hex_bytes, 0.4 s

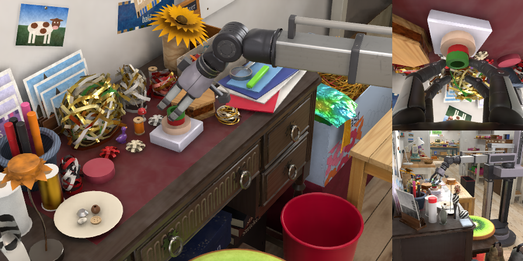R -89 777 1229, -59 78 22, -35 0 -94, 39, tips 18 -27 147, 18 27 147, -18 22 145, -18 -22 145. Camera 1627, -2 57 82, 100 4 0

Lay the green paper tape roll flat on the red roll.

800800800800800800ADC80079781480089382180084980C8007AC813
